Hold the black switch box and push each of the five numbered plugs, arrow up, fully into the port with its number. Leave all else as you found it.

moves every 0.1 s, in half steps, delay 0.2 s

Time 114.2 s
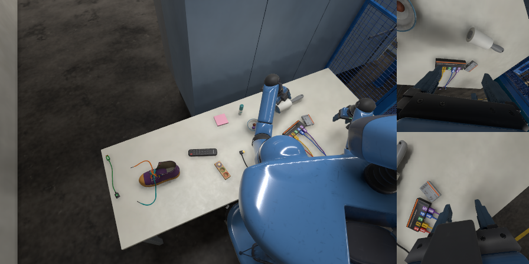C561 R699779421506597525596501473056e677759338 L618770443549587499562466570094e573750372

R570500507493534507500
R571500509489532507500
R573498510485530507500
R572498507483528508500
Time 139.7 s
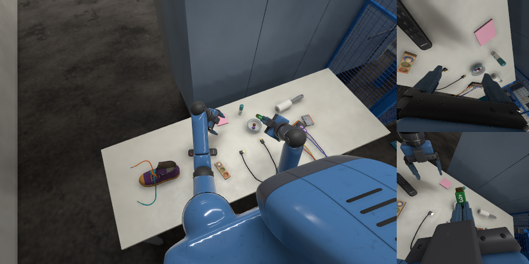C561 R574725392474561575551443564006e596762317 L525770412547587511541467585094e499750330

B501499498
B502498496
B503497495
B504496493
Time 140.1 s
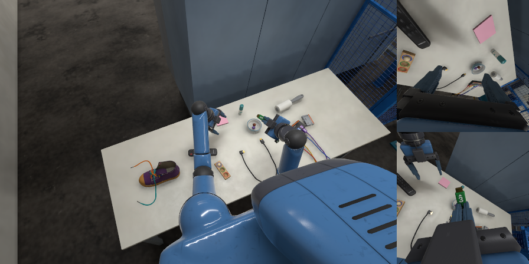C561 R574724390476560576552442563006e599762318 L525769411548587511542466584094e501750332

B504495492
B504495491
B504494489
B505494488
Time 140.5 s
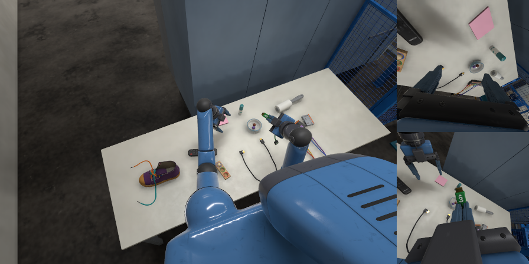C561 R580724393477561576553442562006e602762319 L533770415548587510544466583094e505750335

B505494487
B506493486
B506492485
B507492485
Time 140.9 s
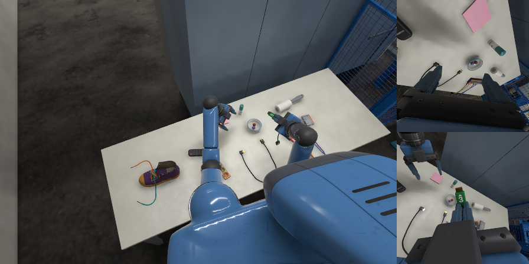C561 R589724394481561577556442559006e608762319 L542770418549587508548466581094e511750340

B506492485
B506492484
B507492484
B507492484
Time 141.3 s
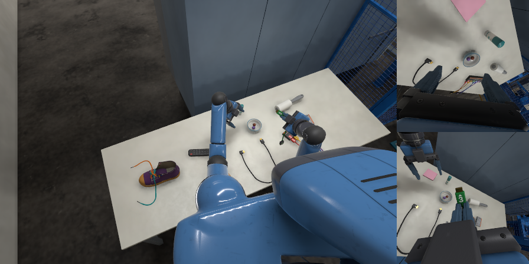C561 R597724396484561578558442557006e612762320 L551770421549587506551466579094e517750344

B506492484
B506492485
B507493486
B506493486
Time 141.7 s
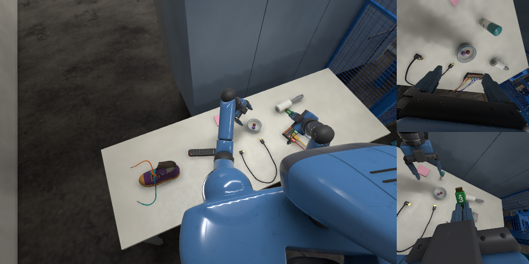C561 R608724397488561579561442554006e619762320 L563770425549587503555466577094e525750349

B505493486
B505494488
B505494489
B505495490
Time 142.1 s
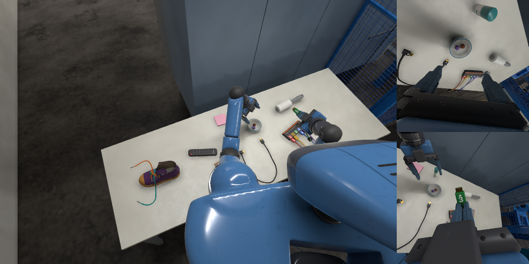C561 R616724397491561579563442552006e625762320 L573770427549587501558466574094e532750353

B504495491
B503496492
B502497494
B502498495
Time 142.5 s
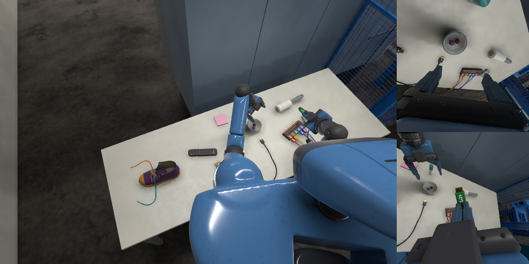C561 R623724397493561579565442550006e629762320 L581770429549587500560466572094e537750356

B502498496
hold
hold
hold
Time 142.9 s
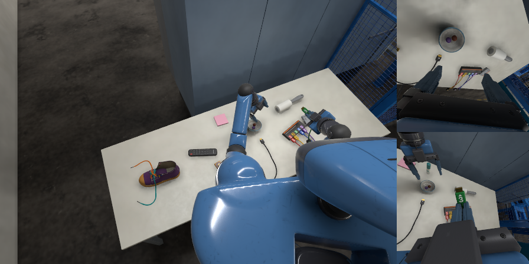C561 R626724397495561579566442549006e631762320 L584770429549587499561466571094e540750358

B500500499
B500499498
B501499498
B501498498
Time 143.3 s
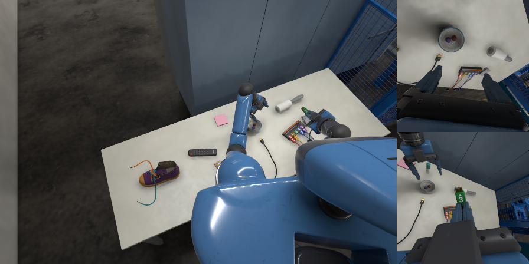C561 R626724397495561579566442549006e631762320 L584770429549587499561466571094e540750358

B502498497
B502498496
B502498496
B502498495
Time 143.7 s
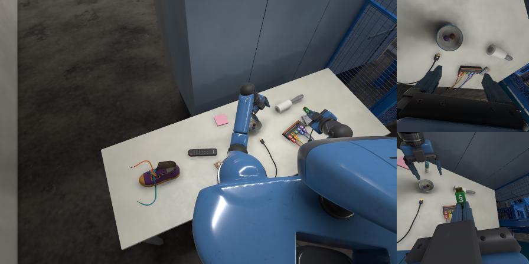C561 R628724397495561579566442548006e632762320 L586770430549587499562466571094e542750358

B502498495
B502497495
B502497494
B503497493
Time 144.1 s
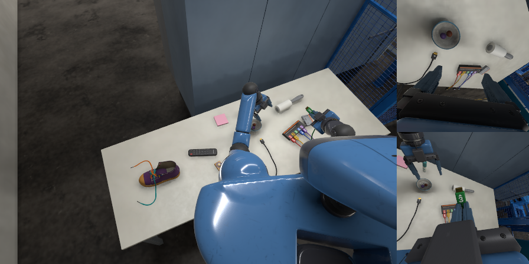C561 R631724397497561579567442547006e635762320 L590770430549587498563466570094e545750360

B503497493
B503496493
B503496493
B503496493
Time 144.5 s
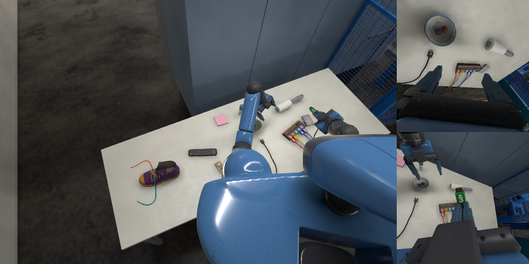C561 R635724397498561580568442546006e637762320 L595770431549587497564466569094e547750361

B503496493
B503496492
B503496492
B504496492
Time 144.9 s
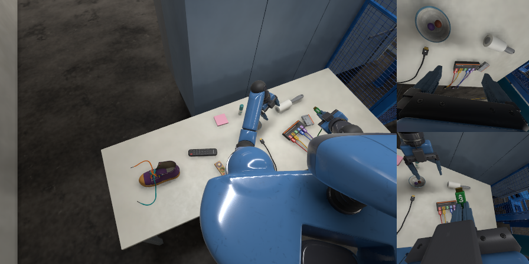C561 R641724397500561580569442544006e641762319 L601770432549587496566466567094e552750363

B504496492
B503496492
B503496492
B504496492
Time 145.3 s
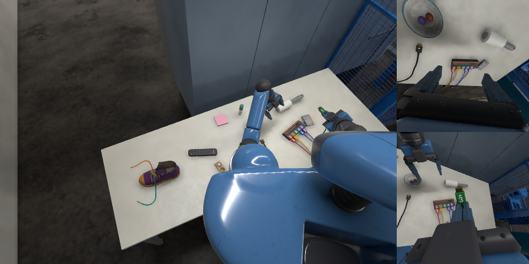C561 R645724396502561579570442542006e643762319 L607770432549587495568466565094e556750365

B503496492
B503496492
B503496492
B503496493
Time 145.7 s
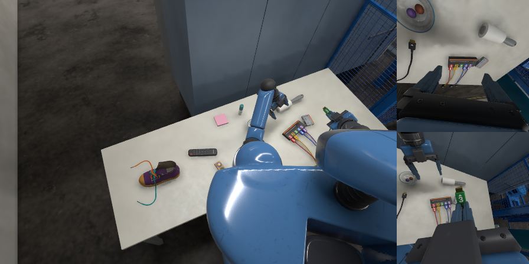C561 R650724396504561579571442541006e646762319 L613770432549587493569466564094e560750366

B503496493
B503497493
B503497493
B503497494
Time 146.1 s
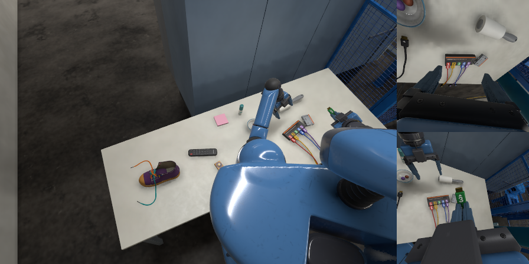C561 R655724395506561579572442539006e649762318 L618770433549587492571466562094e564750368

B503497494
B502497494
B502497495
B502498496
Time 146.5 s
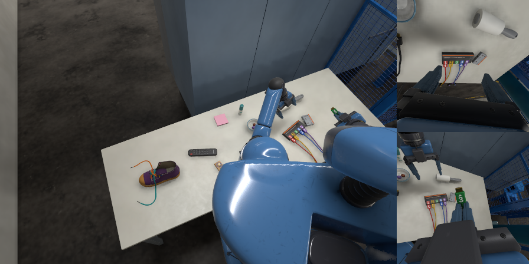C561 R659724395507561579572442538006e652762318 L623770433548587491572466561094e568750369

B502498496
B502498496
B501498497
B501499497
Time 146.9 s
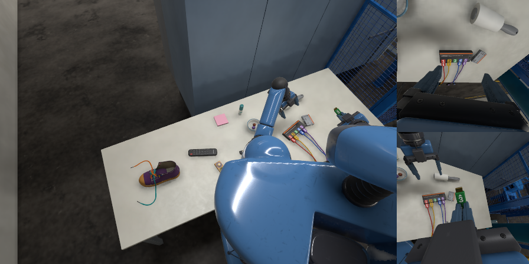C561 R662724394508561579573442537006e654762317 L626770433548587491573466560094e570750370

hold
B501499498
hold
hold
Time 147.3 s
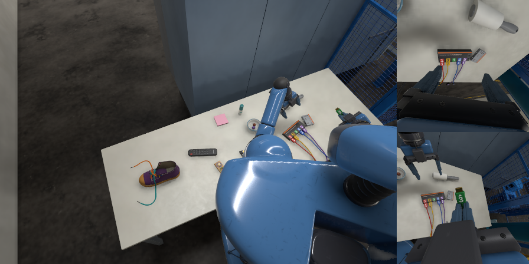C561 R663724394509561579573442536006e655762317 L628770433548587490573466559094e572750370

B501498496
B505494488
B508491483
B506493488
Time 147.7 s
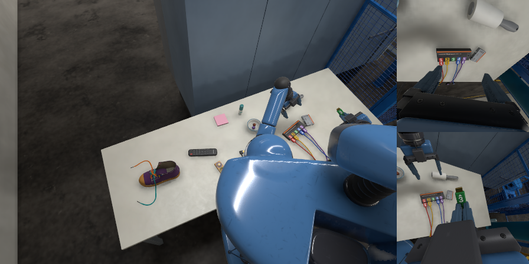C561 R665724393510561579574442535006e656762317 L630770432548587490574466558094e573750370

hold
hold
hold
hold
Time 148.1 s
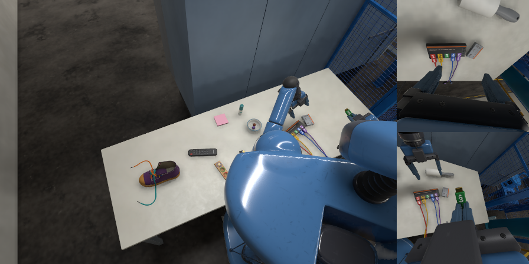C561 R674725392512561579575443533006e660762316 L640770433547587488576467556094e580750372

hold
hold
hold
hold
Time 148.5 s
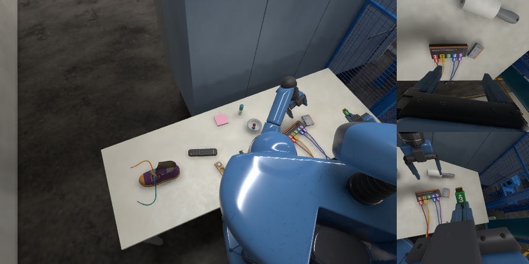C561 R671724392512561579574442533006e660762316 L637770432548587489575466556094e579750372

hold
hold
hold
hold
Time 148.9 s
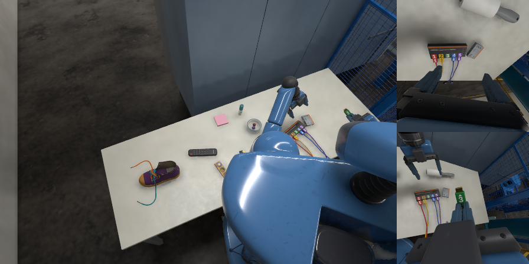C561 R672724392512561579575442533006e660762316 L638770432548587488575466556094e580750372

hold
hold
hold
hold
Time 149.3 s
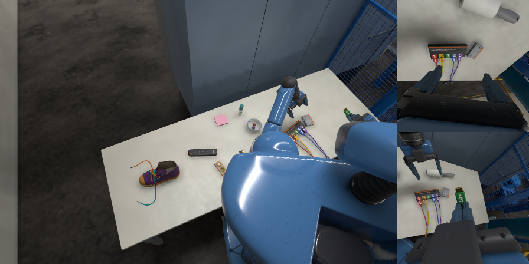C561 R672724392512561579575442533006e660762316 L638770432548587488575466556094e579750372

hold
hold
R495526506496500502500 L500528496494500503500
R489558511490500501500 L499560490487500509500
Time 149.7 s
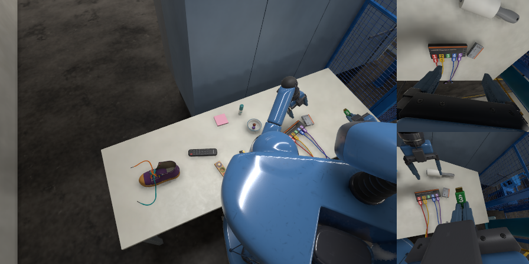C561 R672724392512561579575442533006e660762316 L638770432548587488575466556094e579750372

R484584514480500502500 L495578485478500514500
R480600514471500505500 L493584485472498519500
R478608516467500507500 L495590485472498521500
R480608516465498506500 L495592487474500519500
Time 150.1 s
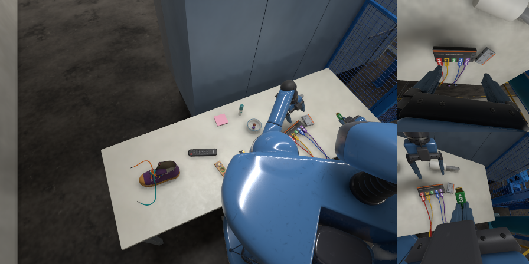C561 R669738395511569571576448539006e658765311 L637783430541588477578480560094e580749372

R480604514463498506500 L497584492482500514500
R480602514463498508500 L499570494
R479600512463498508500 L499550492
R479598510463498506500 L499530490
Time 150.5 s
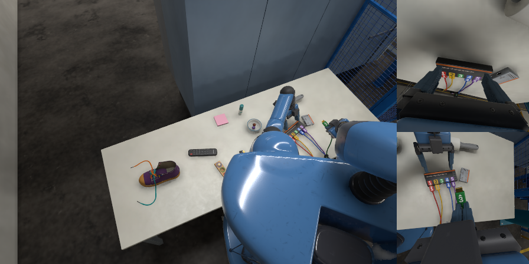C561 R665763398507587550577464552006e657765309 L637803428530588462579500562094e584743378

R481594510465500504500 L499524488
R483596510465500504500 L502532484
R485600512467500505500 L502534484
R487600513472500503500
